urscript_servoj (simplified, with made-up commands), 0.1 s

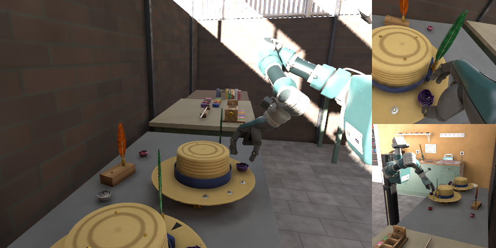R joints 116 17 -112 135 -114 88 -21, 406 33 127, 17 25 -95, 84 -55 0, 55, tips 15 12 124, 24 82 126, 6 83 125, -10 40 62, -22 40 56. Torso joints 610. Base. Camera 361 758 433, 30 -91 -28, -95 -31 0
servoj([2.0307, 0.2892, -1.9535, 2.3534, -1.9874, 1.5368, -0.3696])
rq_move(109)
set_thumb([0.015, 0.012, 0.124])
set_index([0.024, 0.082, 0.126])
set_middle([0.006, 0.083, 0.125])
set_ring([-0.010, 0.040, 0.062])
set_little([-0.022, 0.040, 0.056])
set_torso([0.610])
set_base([0.000, 0.000, 0.0000])

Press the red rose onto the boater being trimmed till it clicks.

servoj([2.0882, 0.4114, -1.9500, 2.3538, -1.9105, 1.4552, -0.6214])
set_thumb([0.015, 0.011, 0.124])
set_index([0.024, 0.082, 0.125])
set_middle([0.007, 0.082, 0.126])
set_ring([-0.010, 0.040, 0.065])
set_little([-0.022, 0.040, 0.058])
set_base([0.000, 0.000, -0.0004])
